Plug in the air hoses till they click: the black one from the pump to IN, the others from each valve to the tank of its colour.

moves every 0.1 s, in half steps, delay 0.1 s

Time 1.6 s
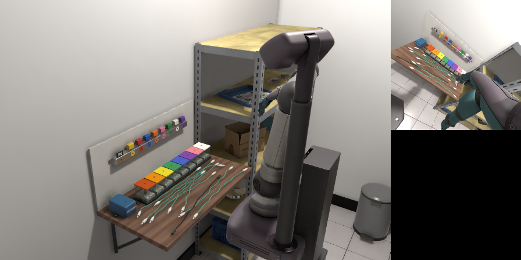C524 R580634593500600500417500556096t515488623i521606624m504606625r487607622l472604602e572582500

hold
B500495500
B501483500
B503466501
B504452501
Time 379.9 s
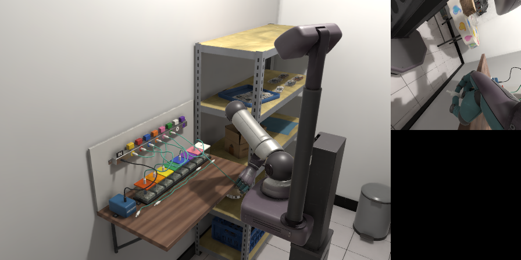C524 R558757636458590515468501405000t518536605i519556607m506544568r490540560l479540554e544640621

Rm500500497r500501498l500501498
R501496498
R501484498
R497466498m500501498r499501499l500501499
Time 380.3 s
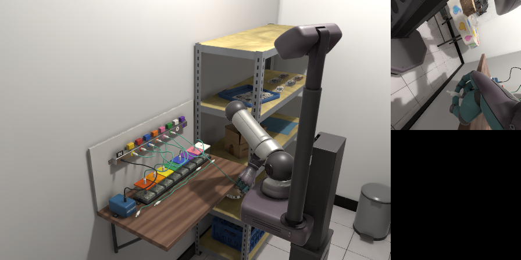C524 R558757636458590515468501405000t517535605i519556607m506544564r491541557l479541552e544640621

R485450498504504509500
R470440497506506517500
R446430497512510527500r500502499
R424422496514512533500
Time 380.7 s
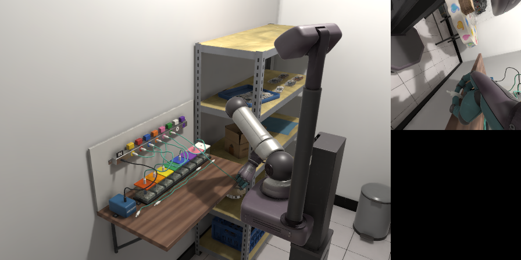C524 R555750636455587517466501406000t517535605i519556607m506545562r490542556l478542551e545635619

R405418497514512536500
R394416498516512537500e498434458
R388416499516512537500
R386416498516512537500
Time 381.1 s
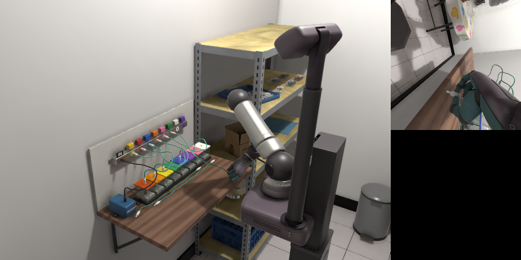C524 R541737637441576527460502408000t517536605i519556607m506545562r490543556l478542551e546625614

R385416497514514536500
R384418499513514535500
R381422500513512535500
R379426503513512535500
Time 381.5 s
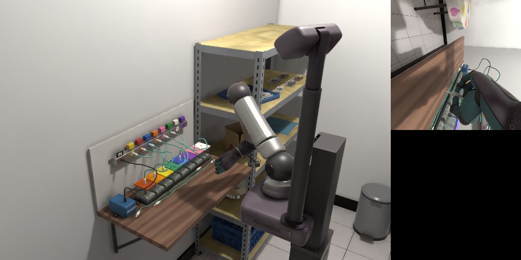C524 R523724637431562537453500412000t517536605i519556607m506545562r490543556l478542551e545615606

R375434506513512535500
R372442508512512532500
R367454512510512531500
R364466518510514531500
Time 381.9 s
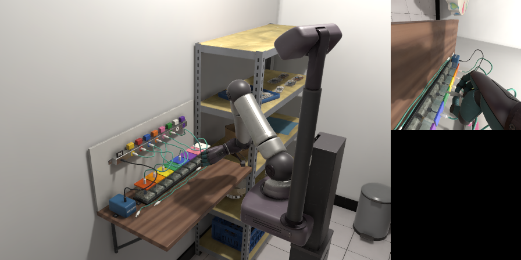C524 R503714638424547545448498414000t517536605i519556607m506545562r490543556l478542551e544610601

R362478521511514529500
R361490527509514528500
R362502533508512523500
R371512538505508519500
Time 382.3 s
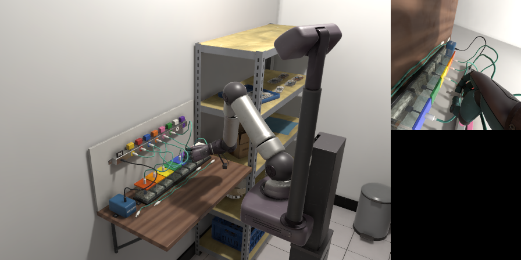C524 R482710642421533552443494418000t517536605i519556607m506545562r490543556l478542551e540612600

R401522534505506512500
R436528524
R469524515
hold
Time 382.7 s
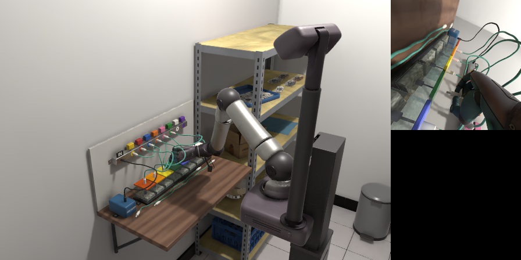C524 R467713647421527555441492420000t517536605i519556607m506545562r490543556l478542551e534620602

hold
hold
hold
hold
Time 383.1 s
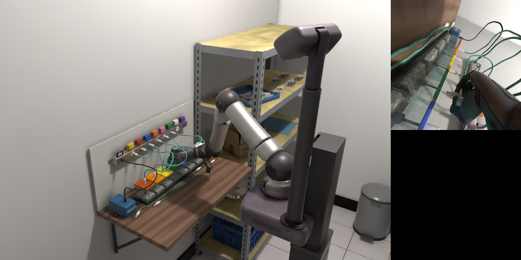C524 R466714648421527555441492420000t517536605i519556607m506545562r490543556l478542551e533622603

hold
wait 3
R502506501493498501500
R503514504486496501500
R503516504484496500500
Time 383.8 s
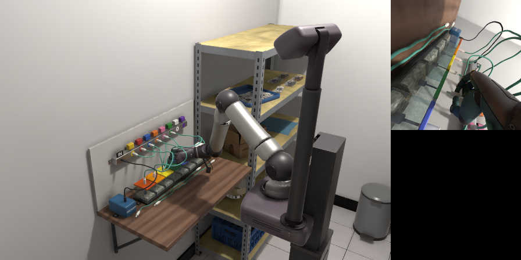C524 R466715648421527555441491420000t517536605i519556607m506545562r490543556l478542551e533622603

R503514504
R502510501
R503510499
R501510498
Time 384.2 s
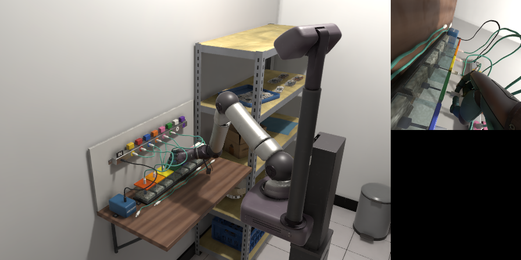C524 R466717648420530552442486420000t517536605i519556607m506545562r490543556l478542551e533624605

R501510498
R501512498
R503512499
hold
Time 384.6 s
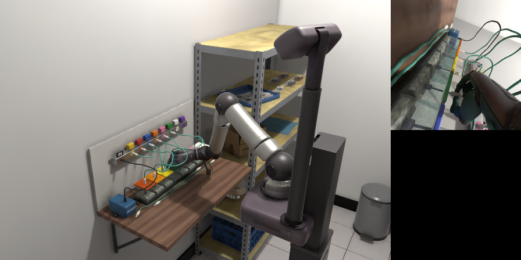C524 R466719648420530552442486420000t516536605i519556607m506545562r490543556l478542551e533626606

hold
hold
hold
R503506499495500497500t504519490i504481488
R502506501488498493500t504519489i504481487
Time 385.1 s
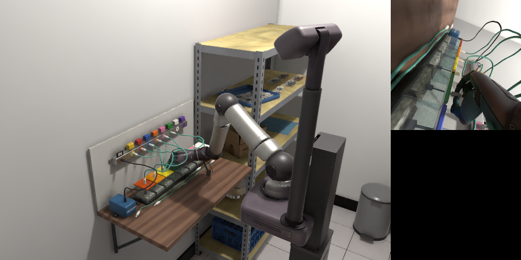C524 R466719648420530552442486420000t516536605i519556607m506545562r490543556l478542551e533626606

R502506501483498490500i504480487
R503508502481498489500t505519489
R504510500484498491500
R506516501
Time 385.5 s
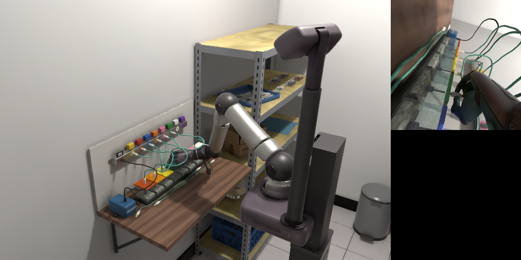C524 R466720648421538548443482420000t515536605i519556608m506545562r490543556l478542551e533626606

R509520500
R511526501
R511528501
R511532501
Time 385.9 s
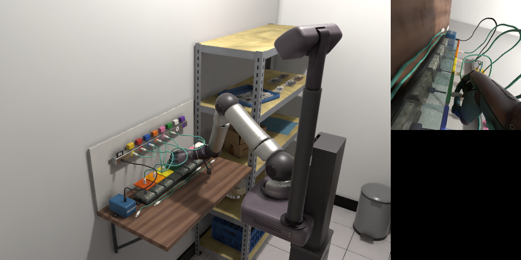C524 R466721648421540547443480420000t513537605i519556608m506545562r490543556l478542551e533627607

hold
hold
R511520501
hold
hold
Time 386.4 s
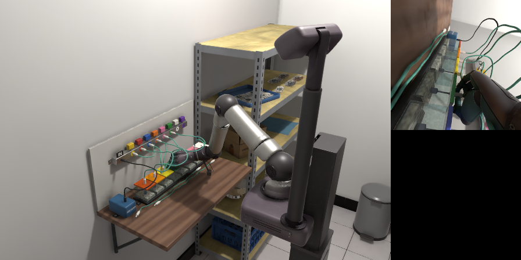C524 R466723648421540547443480420000t512538604i519556608m506545562r490543556l478542551e532628607

Rt508519489i505479485
hold
R511510501
R511500501
R511494501
R511494501
hold
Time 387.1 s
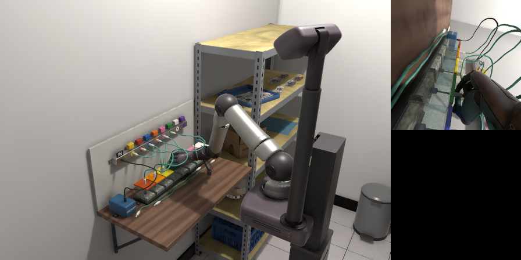C524 R466723648421541546443480421000t512538605i518556609m506545562r490543556l478542551e533627607

hold
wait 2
Ri505478484
Rt507516490i504482487m500500502r500499501l500500501
Rt506506497i502493494m500499506r500499502l501499503
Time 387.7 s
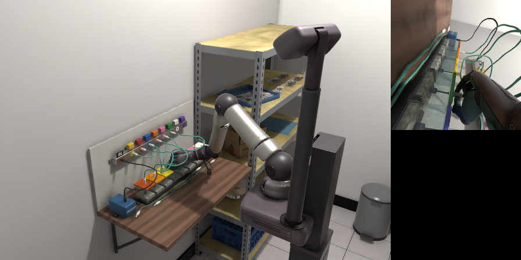C524 R466722648421541547443480421000t513537605i519556609m506545562r490543556l478542551e533627607

Rt505496502i500504498m500497508r500497506l501498507
Rt504494502i499506499m500499508r500498506l500498505
Rt502493502i499505499m500500506l500499504
Rt500496500i499503499m500501504r500500502l500500503
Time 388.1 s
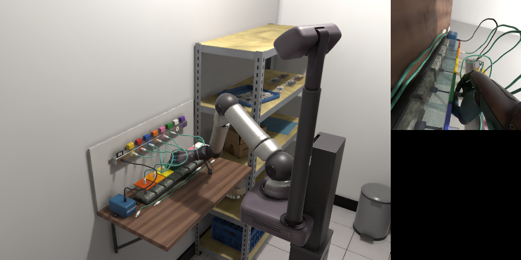C524 R467722649422541547442480421005t518533607i518562608m506543571r490540562l479539557e533627607

Ri499502499r500500502l500500504
Ri499500500r500500502l500500504
Ri500499500r500500502l500500503
R501498498r500500502
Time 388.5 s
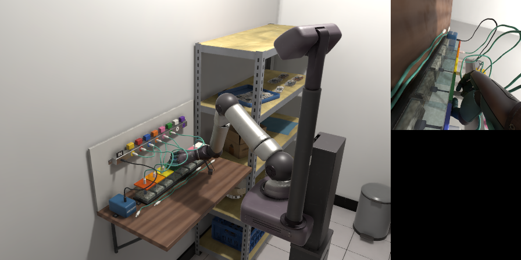C524 R467722649422541547442480421008t518531606i518565608m506543574r490540565l479539561e533627607

R499490497506500497500
R498478495514500492500i500499500
R497468494520500484500l501500500
R496462491524500481500
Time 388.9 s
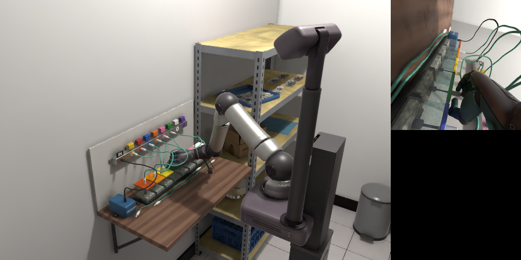C524 R467721649422541548442484420008t517530606i518564607m506543574r490540566l479539562e533625606

R497468494520500484500l501500499
Rl500500499
Rl500500499
Rl500500499
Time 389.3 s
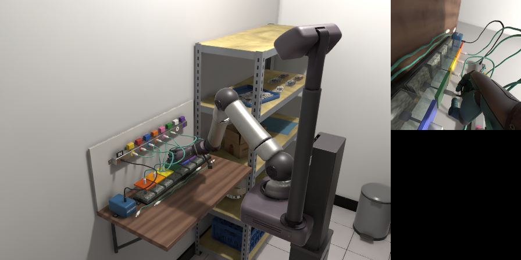C524 R467717648426541552441497419008t518531606i518563608m506543574r490540566l479539561e532619600

Rl500500499
Rl500500499
hold
R503498499t500498500i500503500
R507494495t499489501i499511500
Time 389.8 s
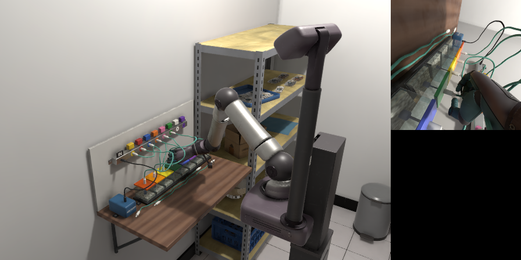C524 R467717648426541553441498419008t518531606i518563608m506543574r490540566l479539560e532618599

R515490490
R526482482t499492501
R536476472t499497499
R546476466t500499499
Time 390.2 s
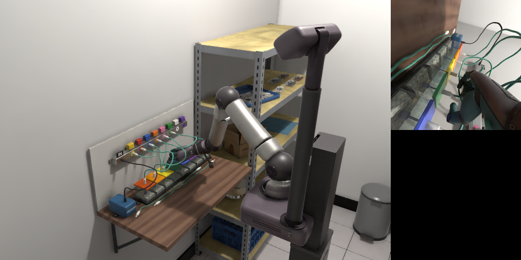C524 R469715647426541553441498419024t517520607i517574608m506544574r490540566l479539560e533617599

R552482460
R561488452
R570492445
R578496438
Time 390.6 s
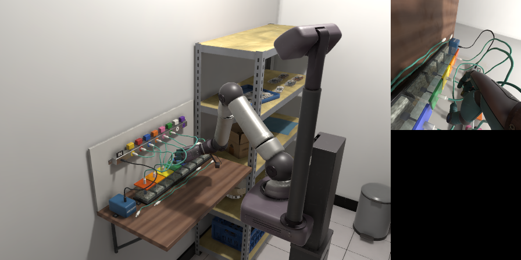C524 R476712641426542553441498419025t517519606i517574608m506544574r490540566l479539560e536612596

R582500436
R583502434
R584504432
R586502429
